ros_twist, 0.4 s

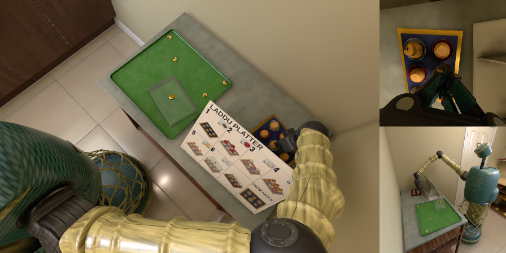R 726 -599 62, 1 1 -100, -88 47 -1, 0. Base. Camera 327 -379 930, 25 15 -96, 63 -78 4

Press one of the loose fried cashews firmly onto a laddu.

twist: {linear: {x: 0.000, y: 0.002, z: 0.067}, angular: {x: 0.00, y: 0.00, z: 0.00}}
gripper: {position: 0.000}
cmd_vel: {linear: {x: 0.000, y: 0.000}, angular: {z: 0.000}}
